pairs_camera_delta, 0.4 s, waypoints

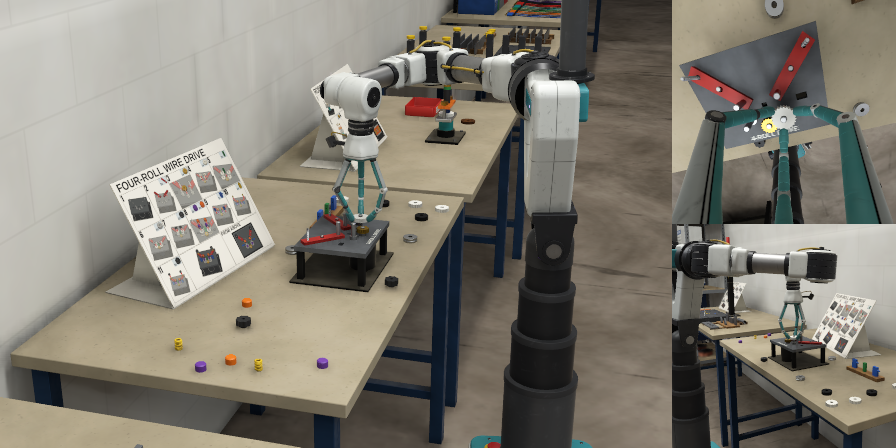R 58 -20 2341, 0 94 35, 89 -17 43, 32, tips 0 -22 199, 19 11 199, -19 11 199. Base. Camera 927, -1 -94 -35

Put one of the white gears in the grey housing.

position x=+0 y=+10 z=+4 grip=-14 thumb thumb_x=+0 thumb_y=+7 thumb_z=-2 index index_x=-9 index_y=-5 index_z=-3 middle middle_x=+8 middle_y=-5 middle_z=-3 | base forward=+0 left=+0 turn_left=+0.0
